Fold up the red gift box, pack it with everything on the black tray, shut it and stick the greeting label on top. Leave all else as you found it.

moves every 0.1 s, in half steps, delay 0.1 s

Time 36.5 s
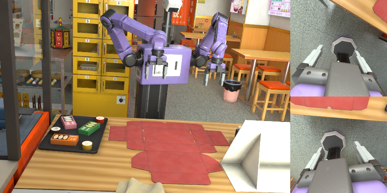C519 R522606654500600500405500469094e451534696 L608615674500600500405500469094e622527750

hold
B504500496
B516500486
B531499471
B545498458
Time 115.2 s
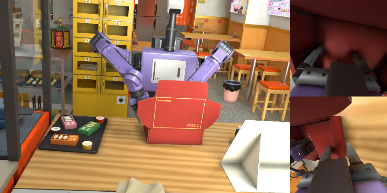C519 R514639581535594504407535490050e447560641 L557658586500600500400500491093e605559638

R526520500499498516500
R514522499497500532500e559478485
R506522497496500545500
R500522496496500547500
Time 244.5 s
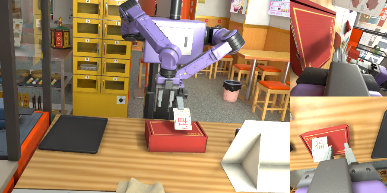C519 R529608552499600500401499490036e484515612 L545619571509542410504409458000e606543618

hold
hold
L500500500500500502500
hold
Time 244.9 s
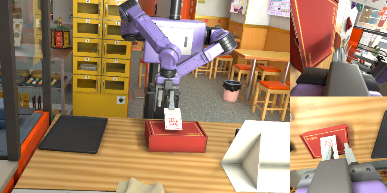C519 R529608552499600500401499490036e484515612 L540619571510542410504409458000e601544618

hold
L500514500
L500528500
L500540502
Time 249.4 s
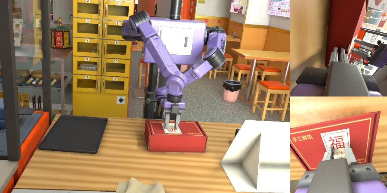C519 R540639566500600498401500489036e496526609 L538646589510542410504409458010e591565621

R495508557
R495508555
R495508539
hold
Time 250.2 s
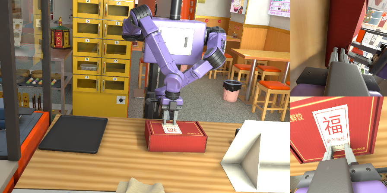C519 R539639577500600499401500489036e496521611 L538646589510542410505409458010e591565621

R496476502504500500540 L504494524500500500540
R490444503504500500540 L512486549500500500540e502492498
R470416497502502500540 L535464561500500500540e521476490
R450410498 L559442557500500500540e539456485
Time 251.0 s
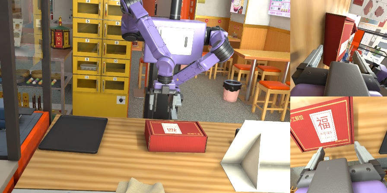C519 R526618576500600500401500490094e480505618 L554631603508543410505410457094e600550618

R419418495e423456543 L560446527
R423422496e429462542
R446444497e450476530
hold
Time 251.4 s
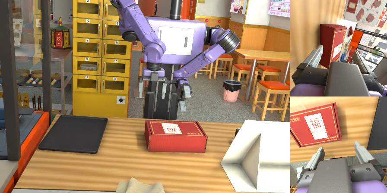C519 R513605576501600500401501490094e468499625 L561624606509543410505410457094e603542618

hold
hold
hold
hold
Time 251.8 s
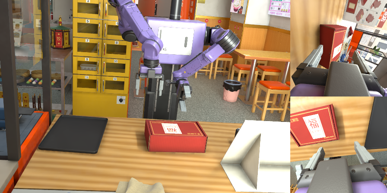C519 R512604575500600501401500490094e467498625 L561624606509543410505410458094e603542618

hold
hold
hold
hold
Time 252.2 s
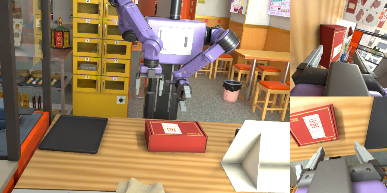C519 R512604575500600501401500490094e467498625 L561624606509543410505410458094e603542618

hold
hold
hold
hold
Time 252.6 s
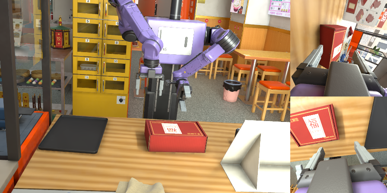C519 R512604575500600501401500490094e467498625 L561624606509543410505410458094e603542618

hold
hold
hold
hold
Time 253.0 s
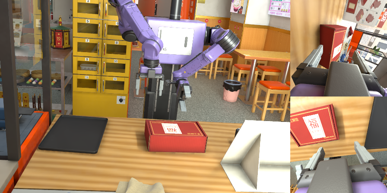C519 R512604575500600501401500490094e467498625 L561624606509543410505410458094e603542618

done
